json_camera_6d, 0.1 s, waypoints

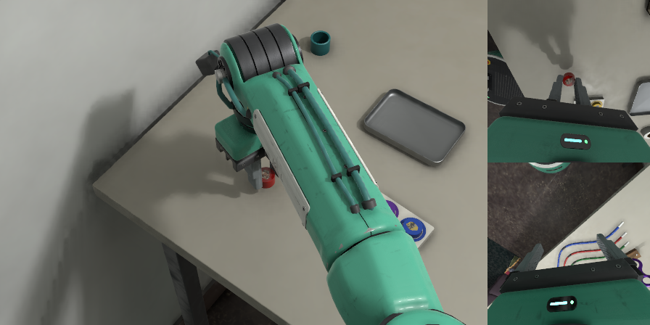R 304 288 524, 4 58 82, -32 -77 56, 110. L 29 13 937, 5 58 82, 83 -48 28, 24. Camera 821, -5 -58 -82
{"right": {"position": [0.304, 0.288, 0.524], "rotation": [-0.948, 0.283, -0.148, -0.316, -0.766, 0.560], "gripper": 0.110}, "left": {"position": [0.029, 0.013, 0.937], "rotation": [-0.552, -0.663, 0.505, 0.832, -0.477, 0.283], "gripper": 0.024}}

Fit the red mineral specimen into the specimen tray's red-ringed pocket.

{"right": {"position": [0.304, 0.288, 0.524], "rotation": [-0.948, 0.283, -0.147, -0.316, -0.767, 0.559], "gripper": 0.110}, "left": {"position": [0.094, 0.036, 0.899], "rotation": [-0.561, -0.660, 0.500, 0.826, -0.484, 0.288], "gripper": 0.016}}
